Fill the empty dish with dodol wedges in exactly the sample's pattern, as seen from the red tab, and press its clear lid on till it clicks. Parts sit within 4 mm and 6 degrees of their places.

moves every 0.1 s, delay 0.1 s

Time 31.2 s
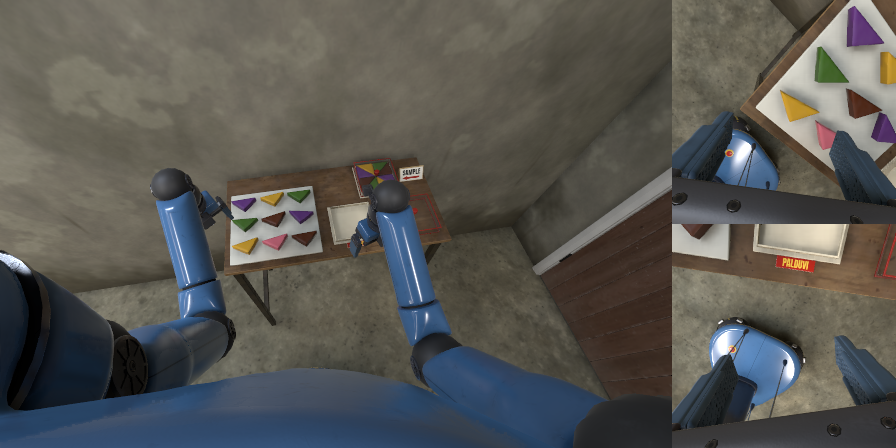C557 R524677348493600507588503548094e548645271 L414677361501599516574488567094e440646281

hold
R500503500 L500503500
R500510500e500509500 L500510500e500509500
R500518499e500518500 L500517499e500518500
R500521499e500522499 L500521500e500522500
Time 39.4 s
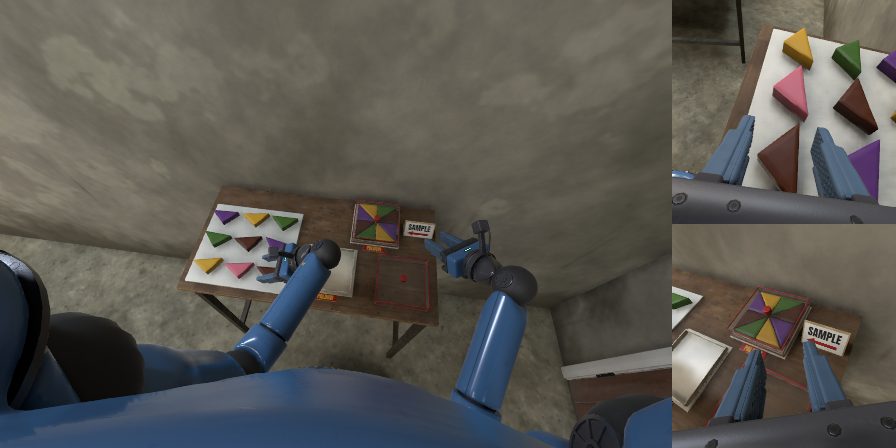C557 R564665345465558574590500543038e552650231 L448696338421560509511500599056e455650264

L502515500
L501512500500499499497
L500508499500499499496
L500503500500500500500
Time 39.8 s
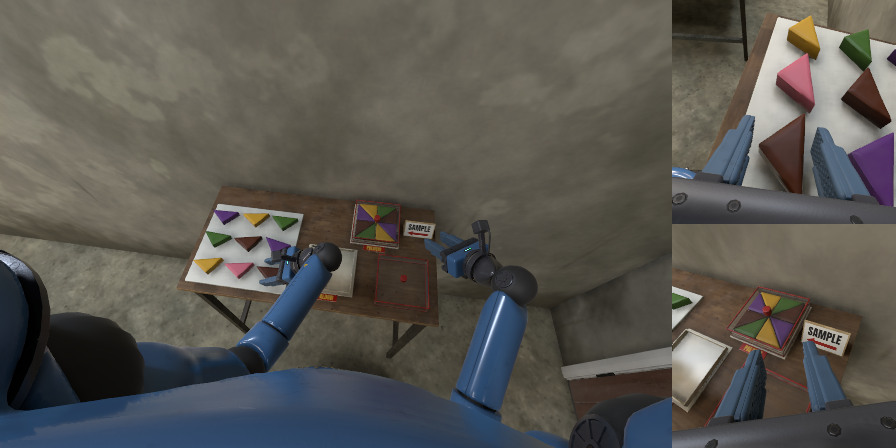C557 R564665345465558574590500543038e552650231 L449702337421560507509500600056e456650266

L500501500
L500500500500500500497
hold
L500499500500500500497
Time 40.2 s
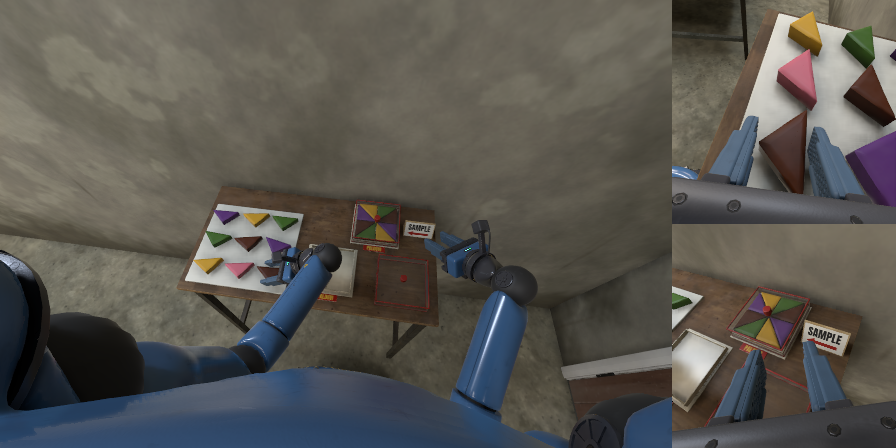C557 R564665345465558574590500543038e552650231 L449703337421560507509500600050e456650266

hold
L500500500500500500497
hold
L500500500500500500497
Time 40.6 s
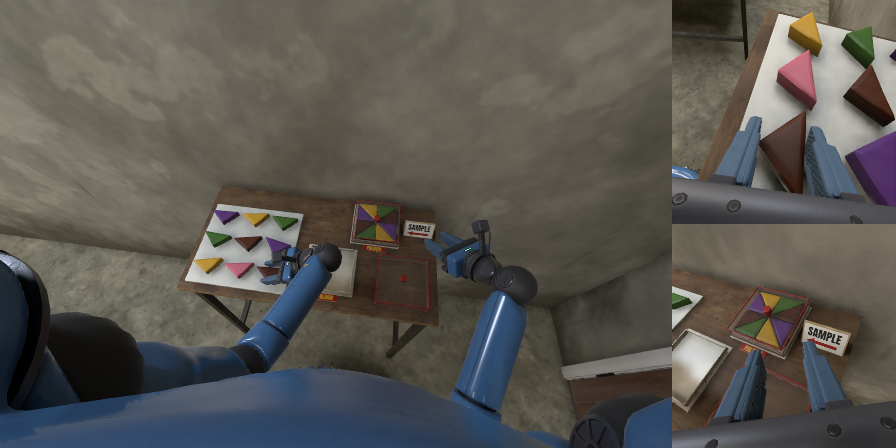C557 R564665345465558574590500543038e552650231 L449703337421560507508500600044e456650266

hold
hold
L500492500
L500485500501501500500
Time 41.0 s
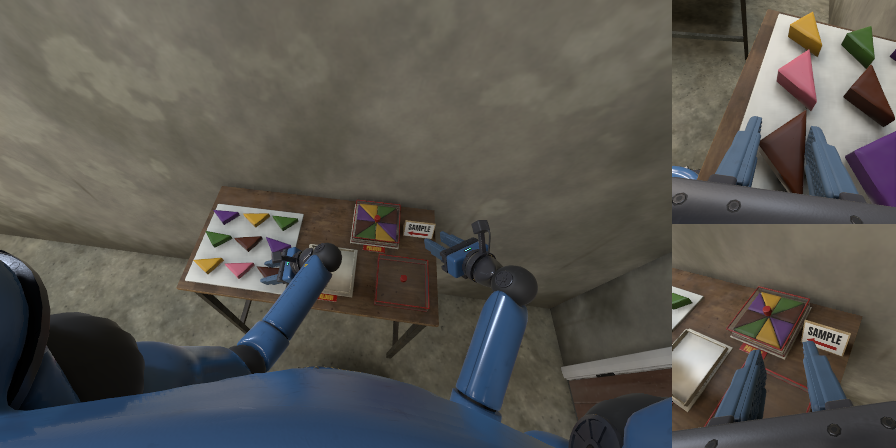C557 R564665345465558574590500543038e552650231 L449703337421560507508500600043e456650266

L502482500505506500500
L504483500509512500500
L506486500513521501500
L509489501515529502500
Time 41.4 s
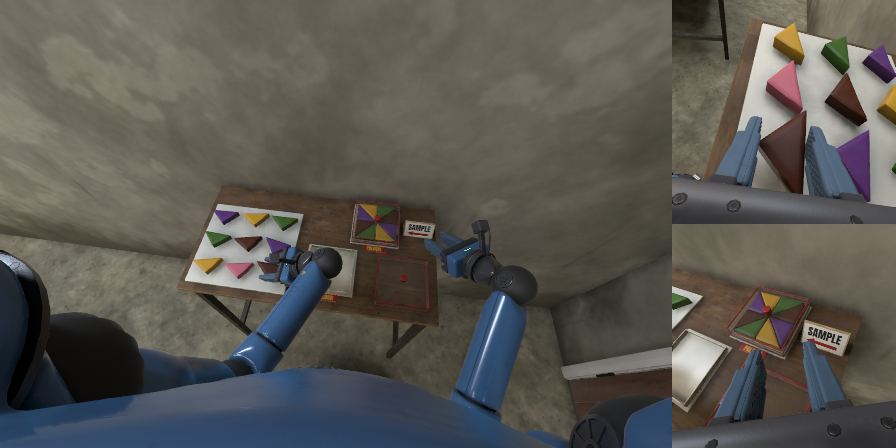C557 R564665345465558574590500543038e552650231 L450695338423559523522490597043e453651260

L510488501516532503500
L511486502515533503500
L512483503515533504500
L513479503514533505500
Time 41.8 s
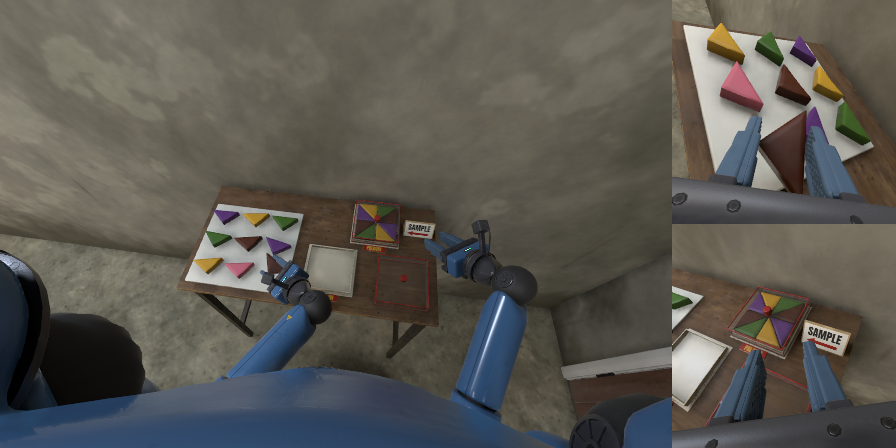C557 R564665345465558574590500543038e552650232 L455690339444545569565472571043e438649241

L516480503513534506500
L518482503512534507500
L519488502509532508500
L520493502507530509500
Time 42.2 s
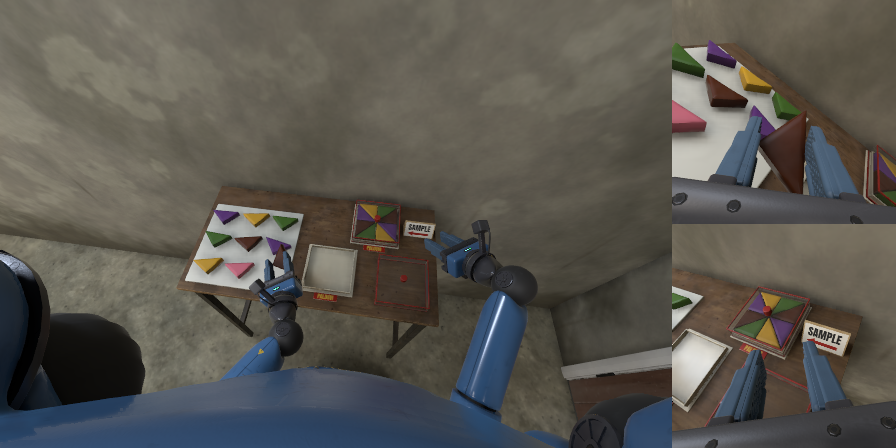C557 R564665345465558574590500543038e552650231 L462681340483526595592471525043e426643225

L518499502504526509500
L516506502500521509500
L514508502498518508500
L513506503499518507500
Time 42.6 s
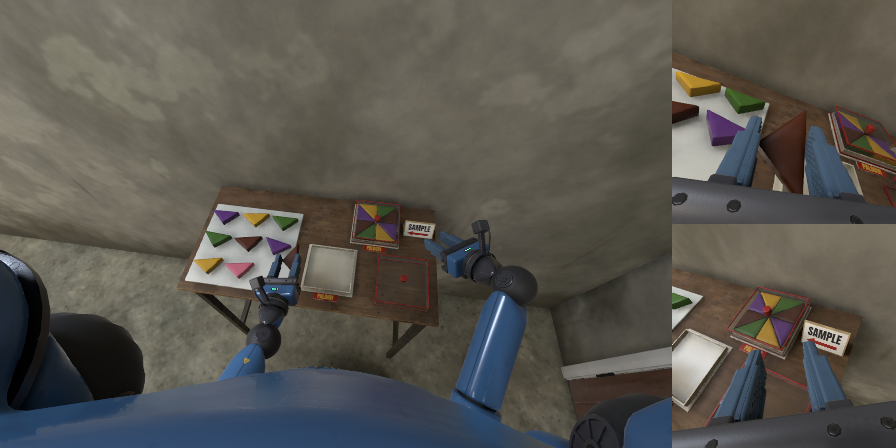C557 R564665345465558574590500543038e552650232 L470682341515523596598484488043e433640215

L516511504496522508500
L519519503492526511500
L519524503489529514500
L519519504488531515500
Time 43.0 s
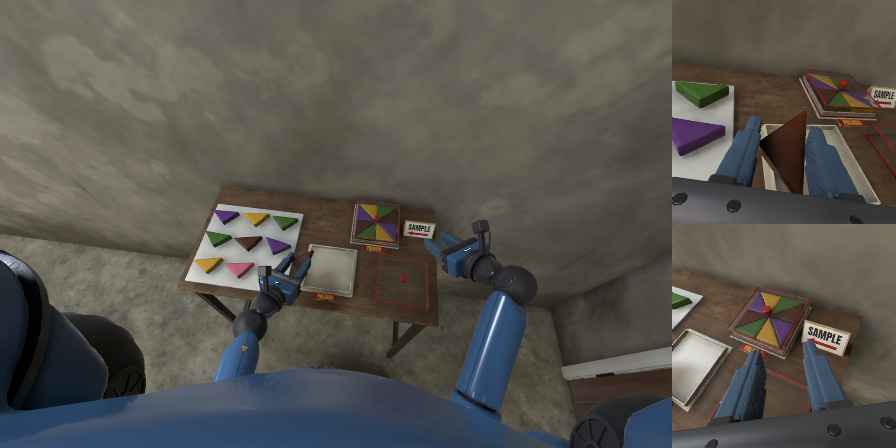C557 R564665345465558574591500543038e552650232 L477688342543534583589495456043e445642216

L516514503489528514500
L511511502490523511500
L508509502492517508500
L505508501494511506500
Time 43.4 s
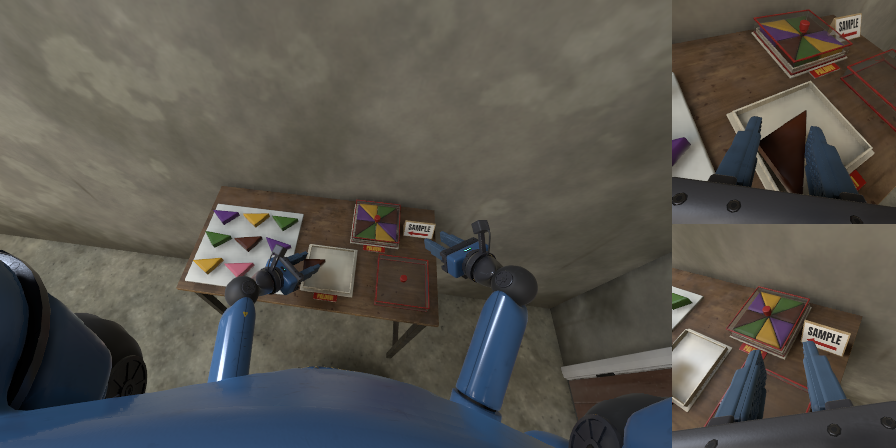C557 R564665345465558574591500543038e552650231 L483694343562555556566501425043e450648230

L503505500496506503500
hold
hold
L500500500
